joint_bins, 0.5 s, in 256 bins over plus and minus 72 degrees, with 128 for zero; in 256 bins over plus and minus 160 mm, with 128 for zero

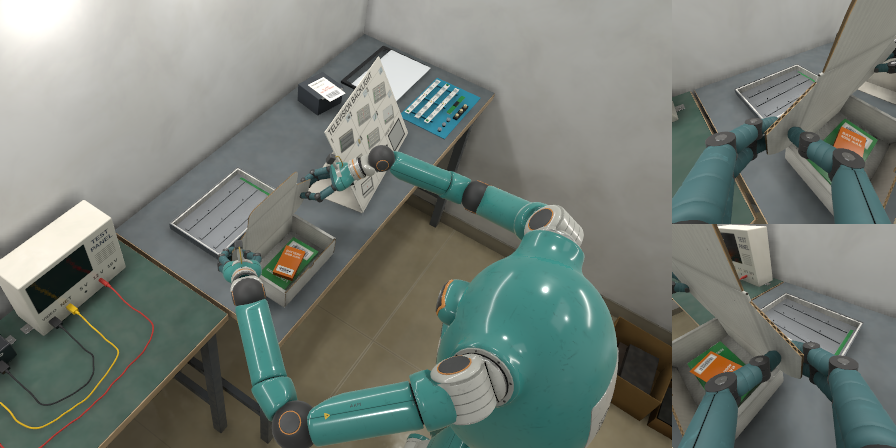R joints 55 42 -20 88 64 -52 77, 675 -144 152, 64 57 -51, 66 -75 0, 8, tips 0 -12 145, 12 10 147, -12 17 147. L joints 63 54 -40 88 74 -38 83, 677 141 158, 64 -58 -51, -68 -74 -1, 11, tips 0 13 145, 12 -12 146, -12 -19 147. Torso joints 455. Base. Camera 46 828 1386, 30 -57 -76, -83 -56 9

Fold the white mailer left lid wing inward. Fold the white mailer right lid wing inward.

122 116 126 152 69 111 183 0 128 148 117 128 113 120 128 113 122 121 116 133 152 60 101 197 9 128 124 126 128 135 127 128 131 127 128 128 128 128
